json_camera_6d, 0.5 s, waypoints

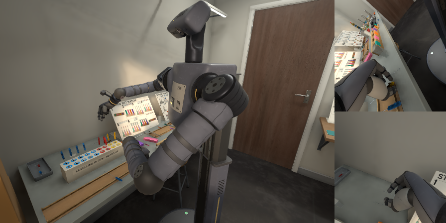R -449 47 1033, -28 96 -2, -77 -21 60, 5, tips 15 32 125, 15 61 125, 7 43 74, -10 40 66, -21 39 59. L -151 305 909, -21 87 44, -57 26 -78, 6, tips 15 -32 125, 15 -62 125, 7 -44 74, -10 -40 66, -21 -39 59. Base. Camera 603, 1 -95 -32
{"right": {"position": [-0.449, 0.047, 1.033], "rotation": [-0.568, -0.184, -0.802, -0.774, -0.211, 0.597], "gripper": 0.005, "thumb": [0.015, 0.032, 0.125], "index": [0.015, 0.061, 0.125], "middle": [0.007, 0.043, 0.074], "ring": [-0.010, 0.040, 0.066], "little": [-0.021, 0.039, 0.059]}, "left": {"position": [-0.151, 0.305, 0.909], "rotation": [0.792, 0.415, -0.448, -0.574, 0.258, -0.777], "gripper": 0.006, "thumb": [0.015, -0.032, 0.125], "index": [0.015, -0.062, 0.125], "middle": [0.007, -0.044, 0.074], "ring": [-0.010, -0.040, 0.066], "little": [-0.021, -0.039, 0.059]}, "base": [0.000, 0.000, 0.000]}

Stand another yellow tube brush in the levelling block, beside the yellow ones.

{"right": {"position": [-0.449, 0.047, 1.033], "rotation": [-0.568, -0.184, -0.802, -0.774, -0.211, 0.597], "gripper": 0.006, "thumb": [0.015, 0.032, 0.125], "index": [0.015, 0.062, 0.125], "middle": [0.007, 0.043, 0.074], "ring": [-0.010, 0.040, 0.065], "little": [-0.021, 0.039, 0.060]}, "left": {"position": [-0.151, 0.305, 0.909], "rotation": [0.792, 0.415, -0.448, -0.574, 0.258, -0.777], "gripper": 0.000, "thumb": [0.015, -0.038, 0.124], "index": [0.016, -0.057, 0.125], "middle": [0.007, -0.044, 0.073], "ring": [-0.010, -0.040, 0.065], "little": [-0.021, -0.039, 0.058]}, "base": [0.000, 0.000, 0.000]}
